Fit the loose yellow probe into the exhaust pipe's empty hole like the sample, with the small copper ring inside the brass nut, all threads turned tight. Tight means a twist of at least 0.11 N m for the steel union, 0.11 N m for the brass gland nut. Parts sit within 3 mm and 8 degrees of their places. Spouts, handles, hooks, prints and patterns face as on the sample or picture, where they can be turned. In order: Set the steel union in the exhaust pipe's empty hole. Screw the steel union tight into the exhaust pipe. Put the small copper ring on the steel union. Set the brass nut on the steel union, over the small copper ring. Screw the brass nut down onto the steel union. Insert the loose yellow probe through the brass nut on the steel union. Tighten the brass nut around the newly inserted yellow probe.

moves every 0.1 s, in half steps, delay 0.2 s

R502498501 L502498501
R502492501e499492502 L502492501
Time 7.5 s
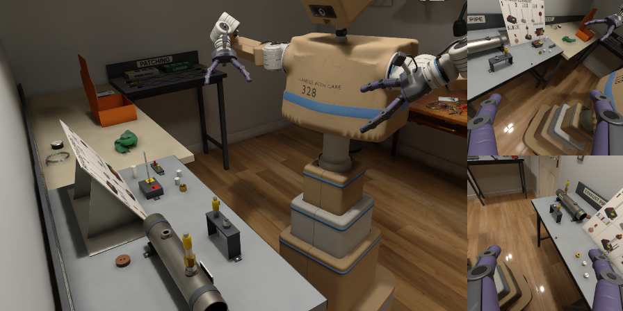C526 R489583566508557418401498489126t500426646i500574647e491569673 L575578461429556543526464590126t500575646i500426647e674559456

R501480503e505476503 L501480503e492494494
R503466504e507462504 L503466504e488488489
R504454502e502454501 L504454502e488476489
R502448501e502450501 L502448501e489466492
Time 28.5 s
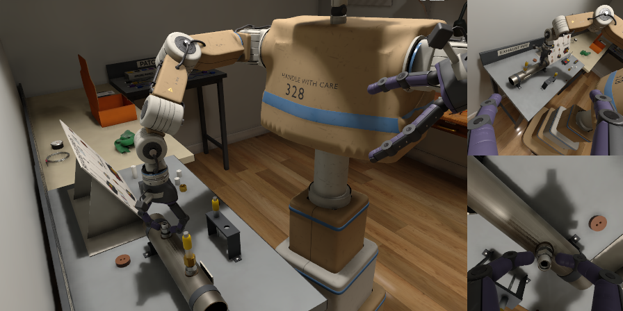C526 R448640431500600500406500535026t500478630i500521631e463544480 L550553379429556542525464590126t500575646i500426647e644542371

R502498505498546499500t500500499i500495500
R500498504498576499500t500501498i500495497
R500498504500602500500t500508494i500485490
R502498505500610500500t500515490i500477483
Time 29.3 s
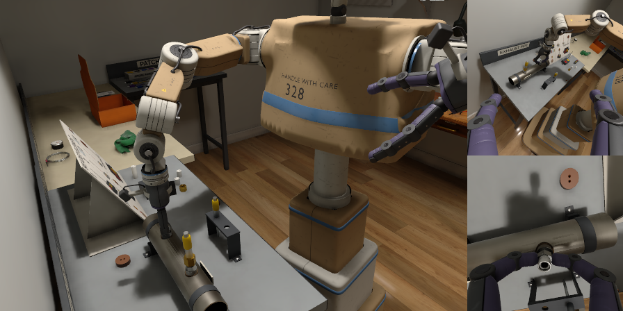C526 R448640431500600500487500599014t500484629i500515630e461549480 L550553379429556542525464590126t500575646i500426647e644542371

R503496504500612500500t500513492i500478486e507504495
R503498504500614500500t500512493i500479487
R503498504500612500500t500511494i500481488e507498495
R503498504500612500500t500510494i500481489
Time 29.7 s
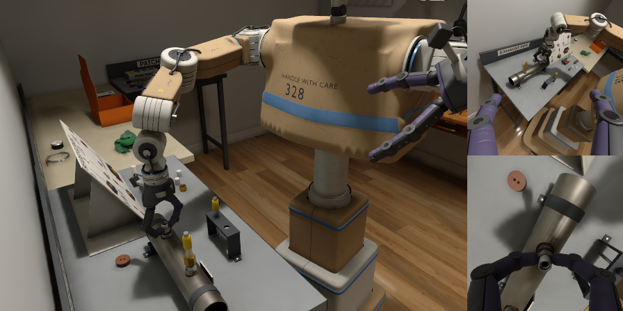C526 R448640431500600500566500575014t500484629i500515630e462552480 L550553379429556542525464590126t500575646i500426647e644542371

R503498504500614500500t500509495i500482490e506498494
R501498503500614500500i500483490
R501498503500612500500e509502496
R501498503499612502500e505500496
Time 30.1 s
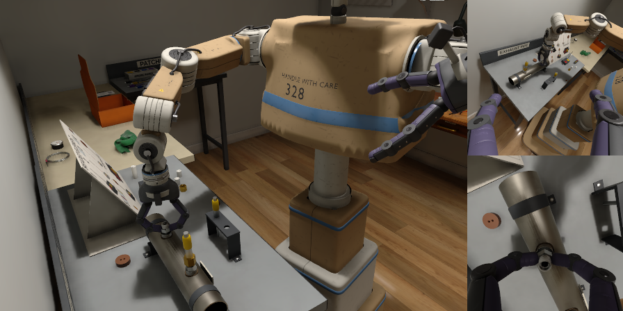C526 R449640431500600500600500501014t500484629i500515630e462552480 L550553379429556542525464590126t500575646i500426647e644542371

R501498503500612500500i500484491e507500492
R501498503500612500500t500509495e508498493
R501498503500614500500
R500498504500616500500e506502494
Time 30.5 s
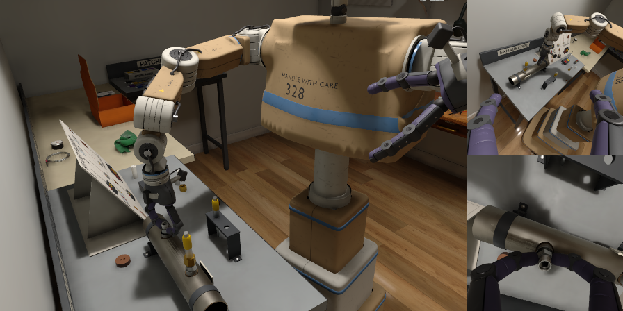C526 R449640431500600500568500426014t500484629i500515630e462552480 L550553379429556542525464590126t500575646i500426647e644542371

R500498504500612500500
R500498504500612500500e506500494
R500498504500614500500
R500498504499614502500e505504496
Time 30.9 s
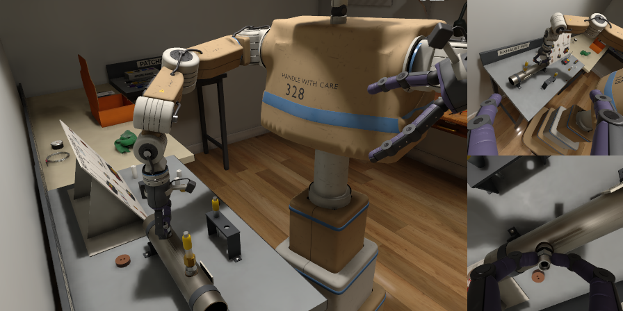C526 R449640431500600500489500401014t500484629i500514630e462552480 L550553379429556542525464590126t500575646i500426647e644542371

R500498504499606502500
R500498504498566499500
R500498504498526499500
R500498504500504500500
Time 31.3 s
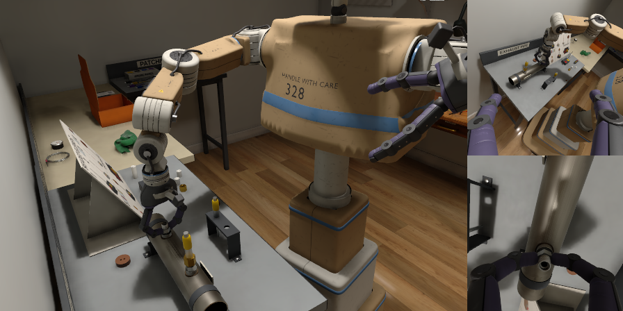C526 R448640431500600500422500437014t500484629i500514630e462553479 L550553379429556542525464590126t500575646i500426647e644541371

hold
hold
R502498505500498500500t500507497i500489494
R502498505500492500500t500502499i500496498
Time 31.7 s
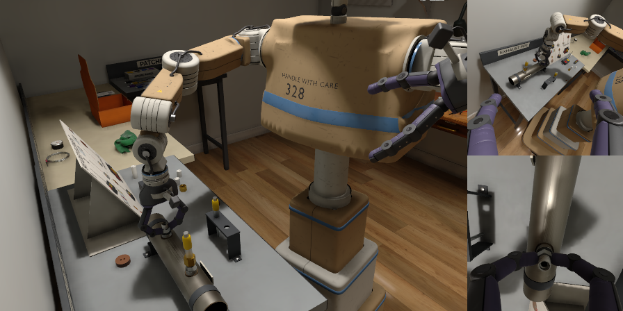C526 R448640431500600500419500441014t500484629i500514630e462554479 L550553379429556542525464590126t500575646i500426647e644542371

R500498504500476500500t500499500i500501500
R500496504500458500500t500497500i500503500
R502496505500430500500t500495500i500505500e503484499
R501498507500402500500t500495500i500507500
